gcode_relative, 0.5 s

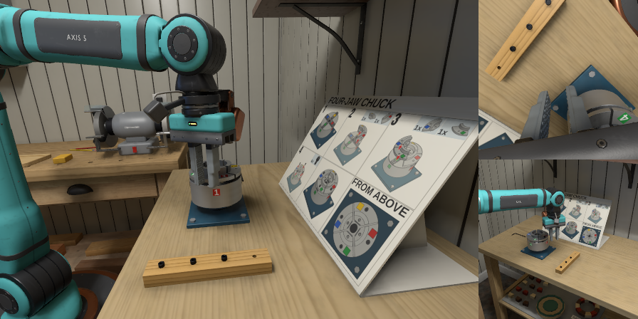R 592 -154 980, 0 1 -100, -86 50 0, 22. Camera 646 -569 1134, 2 96 -28, 100 -3 -4

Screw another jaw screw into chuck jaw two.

G91 G1 X-11.7 Y-63.7 Z-44.3 A0.3 B-0.1 C-34.2 S21.6
